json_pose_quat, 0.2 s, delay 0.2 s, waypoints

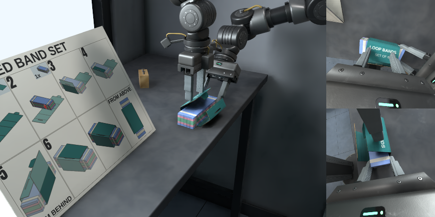R 368 -19 28, -9 65 -75, 99 13 0, 49. L 368 58 78, 0 0 -100, 14 -99 0, 54. Base. Camera -138 764 467, 59 -67 -45, -75 -66 0
{"right": {"position": [0.368, -0.019, 0.028], "rotation": [0.265, -0.616, -0.705, -0.230], "gripper": 0.049}, "left": {"position": [0.368, 0.058, 0.078], "rotation": [0.001, -0.998, -0.068, 0.001], "gripper": 0.054}, "base": [0.000, 0.000, 0.000]}

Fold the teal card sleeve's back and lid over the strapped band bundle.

{"right": {"position": [0.368, -0.019, 0.027], "gripper": 0.103}}
